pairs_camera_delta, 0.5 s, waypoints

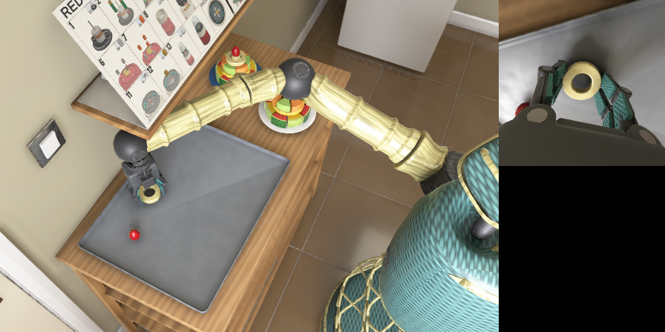R -287 71 1320, 0 54 84, 84 -45 29, 61. Camera 2036, 1 -54 -84

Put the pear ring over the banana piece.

position x=+178 y=-84 z=+23 rotation rx=-0.3 ry=+1.6 rz=+2.5 grip=-2
